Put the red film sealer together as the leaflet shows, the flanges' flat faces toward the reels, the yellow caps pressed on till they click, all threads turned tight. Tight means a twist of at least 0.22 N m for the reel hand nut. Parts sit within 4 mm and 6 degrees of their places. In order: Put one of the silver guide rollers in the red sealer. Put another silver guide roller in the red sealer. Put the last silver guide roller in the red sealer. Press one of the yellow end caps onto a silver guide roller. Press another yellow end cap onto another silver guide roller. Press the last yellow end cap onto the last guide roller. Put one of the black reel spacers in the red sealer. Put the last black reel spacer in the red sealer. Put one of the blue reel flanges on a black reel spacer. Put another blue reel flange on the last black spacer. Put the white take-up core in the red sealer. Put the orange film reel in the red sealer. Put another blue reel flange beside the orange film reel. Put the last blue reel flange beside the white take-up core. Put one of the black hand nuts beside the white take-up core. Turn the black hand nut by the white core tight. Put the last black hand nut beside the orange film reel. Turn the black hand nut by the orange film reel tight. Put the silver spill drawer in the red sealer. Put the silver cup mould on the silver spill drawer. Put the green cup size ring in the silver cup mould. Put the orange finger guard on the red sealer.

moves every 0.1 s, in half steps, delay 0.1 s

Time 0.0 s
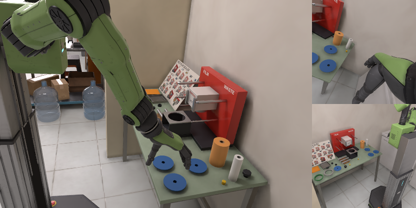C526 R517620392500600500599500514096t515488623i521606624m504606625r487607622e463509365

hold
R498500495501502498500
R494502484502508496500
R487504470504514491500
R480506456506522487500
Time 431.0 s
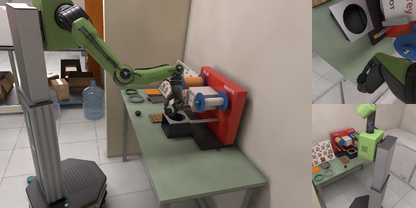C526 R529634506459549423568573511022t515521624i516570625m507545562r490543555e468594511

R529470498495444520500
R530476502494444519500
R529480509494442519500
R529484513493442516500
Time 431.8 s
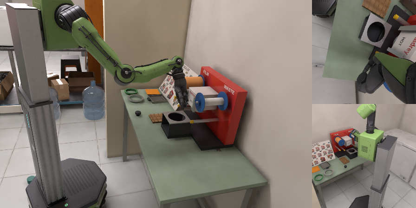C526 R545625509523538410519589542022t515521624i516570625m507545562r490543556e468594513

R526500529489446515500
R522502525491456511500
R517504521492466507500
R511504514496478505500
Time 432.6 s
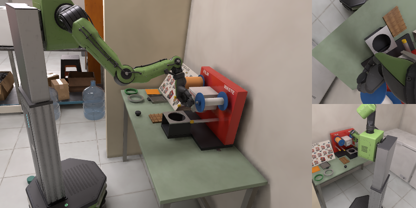C526 R553626517556535425490593536022t516521624i516570625m507545562r490543556e468595515

hold
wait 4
R503500503501504503500
R506500505504506506500
R513500506504506506500
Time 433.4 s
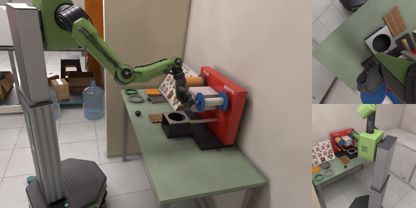C526 R553626517554537425489592537022t516521624i516570625m507545562r490543556e469594517

R516500507504502502500
R514498508
R508498506502500501500
R505496504502500501500
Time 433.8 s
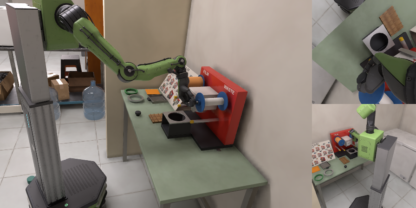C526 R556626519553539425488591539022t516521624i516570625m507545562r490543556e472592520

R504496502
R501496498
R502496496
R500498496
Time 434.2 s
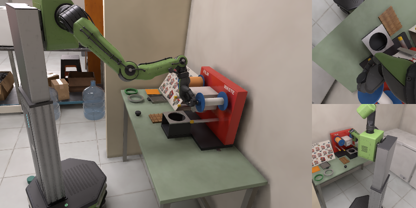C526 R557626519552540425488591540022t516521624i516571625m507545562r490543556e472592520

hold
R499500497
R499502497
R499504497500500500500
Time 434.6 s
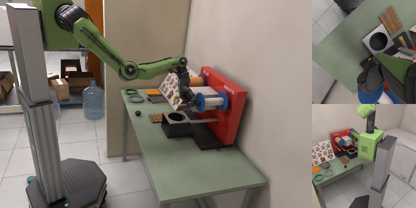C526 R557626518552540425488591539022t515521624i516571625m507545562r490543556e472592520

R498504499
hold
R499502502
hold
R502500501
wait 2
R504498502
R505498502501500498500
hold
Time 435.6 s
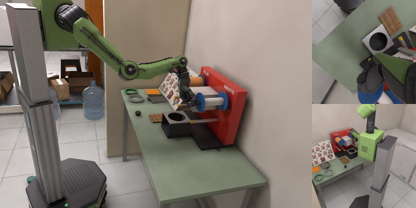C526 R557626519552540425488591540022t515520624i516570625m507545562r490543556e472591521

hold
R500500500500500500500
hold
R502500501
hold
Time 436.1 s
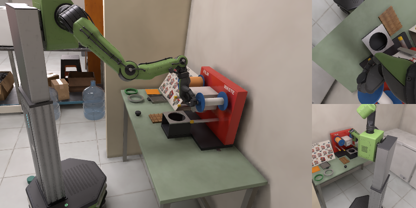C526 R557626519552540425488591540022t515520624i516570625m507545562r490543556e472591521

R500500500
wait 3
Rt504520495i501481494
Rt502510498i500490498
R500500500500500500500t500499500i501500500
Rt500499500i501502500
Rt500498500i500503500
Rt500497500i500503500
Rt500492500i500508500m500499503r500499503
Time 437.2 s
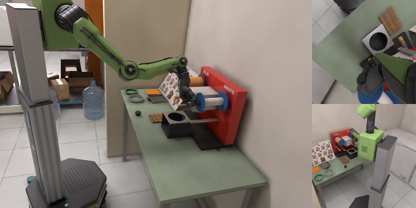C526 R557626519552540425488591540027t515517624i516574625m507545562r490543556e472591521

Rt500494500i499507500m500498507r500497506
Rt500497500i499505500m500499508r500497507
Rm500500506r500499506
Rm499500505r500500504
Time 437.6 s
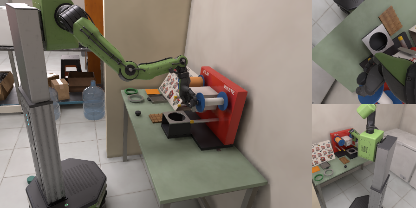C526 R557626519552540425488591540035t515512624i515581625m507543571r490540563e472591521

R498500499498492495500
R497500497494482489500m500500502
R494500495490472482500r500500501
R494502495487462481500
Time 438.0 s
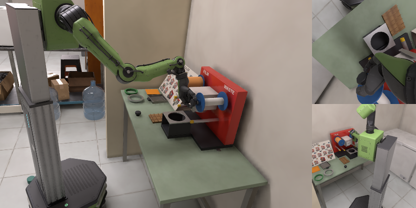C526 R557626518564532430490593534035t515512624i515581625m506543574r490540565e467595515

R494504493484458482500
R494504493484458482500
R494504493483458484500
R496504494481458485500
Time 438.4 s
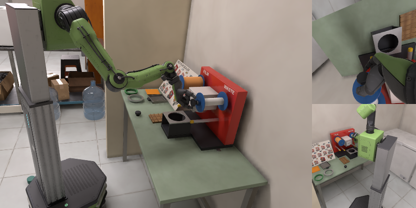C526 R557626518586515451494598520035t515512624i515581625m506543574r490540566e458599502

R496504494479458488500
R496504494476458489500
R499502493474458490500
R499502493473460492500
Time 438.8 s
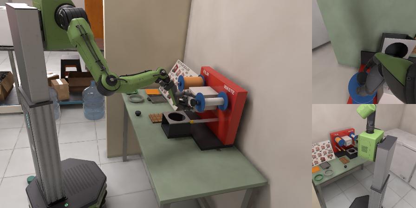C526 R556626517598501480499600501035t515512624i515581625m506543574r490540566e451598490

R499502493472462494500
R499500493469464495500
R499500493467464496500
R500500496466466498500
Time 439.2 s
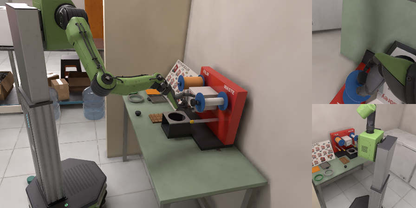C526 R556626517600496508505598479035t515512624i515581625m506543574r490540566e449594481

R500498496468474499500
R500498496474480499500
R501498498480486500500
R501500498487492501500
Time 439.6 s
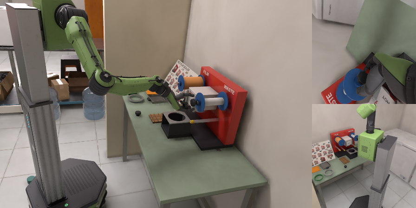C526 R556626517597499525511591461035t515512624i515581625m506543574r490540566e448591478

R500500500
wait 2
Rt500501500i500499500
Rt500503500i500497500
Rt501510499i501491499m500500498r500500498
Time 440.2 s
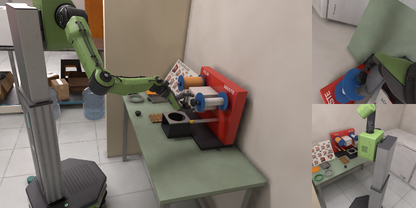C526 R556626517596500526511590458035t515512624i515580625m506543574r490540566e448591478

Rt500504500i500496500m499500500r500499500
Rt500499500i499502500m500500501r500500501
R503494488499500497500
R509484467500500496500t500498500
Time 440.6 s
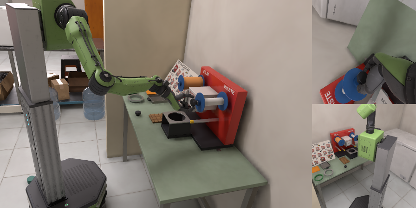C526 R556626517596500526511590459029t515516624i515577625m506543574r490540566e448590477

R504476477
R494472513499500497500
R488484541499500502500
R486504551500500504500
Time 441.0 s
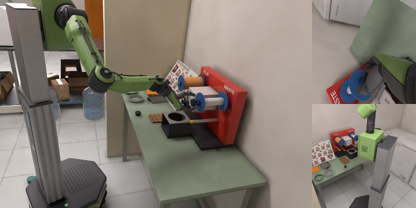C526 R556621515597498526513590458032t515515624i515581625m506543574r490540566e449588475

R489524548502498505500i499495500
R493538530502496505500i499489500
R497542501i500490500
R506538472i500497500
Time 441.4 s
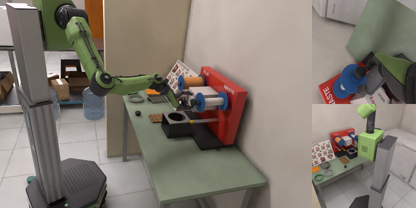C526 R555628522596502527510591459031t515515624i515578625m506543574r490540566e447595481

R512522455501500498500i500501500
R513498451500502496500
R510476458498504495500t505506501
R505462474498504495500t508511501
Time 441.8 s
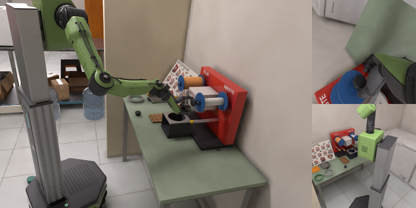C526 R557629514596500527512590459039t510507624i515578625m506543574r490540566e448590477

R498460499t505510500
R492462527t501502500
R488480547t499499500
R487502553501500503500
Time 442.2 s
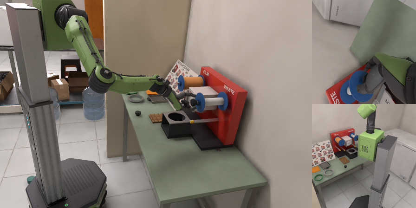C526 R556621515597498526513590458029t516517625i515580626m506543574r490540566e449588476

R489524548504496506500
R493538530504496506500t499499500i499489500
R499542502i500490500
R506538472i500498500
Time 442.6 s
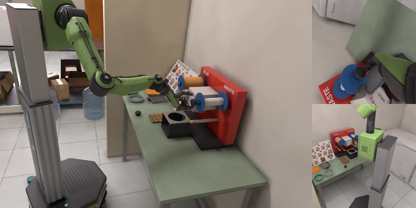C526 R555628522596502527510591459030t515516625i515578626m506543574r490540566e447595482

R512520455501500498500i500501500
R513496451500500496500i500502500
R510476458498502495500t506505500
R506462472497504497500t508510500
